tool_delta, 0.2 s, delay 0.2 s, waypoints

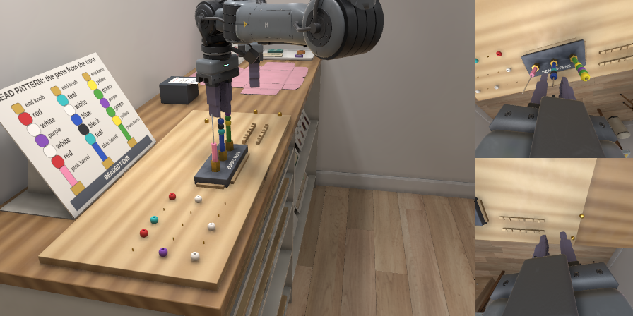R 38 353 1289, 0 100 0, -1 0 100, 26. L -53 332 983, 0 100 0, 64 0 77, 27. Base. Camera 502, -2 42 91, 100 4 0

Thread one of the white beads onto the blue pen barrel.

R500499501500500500500 L475441465500500499500 B500500500
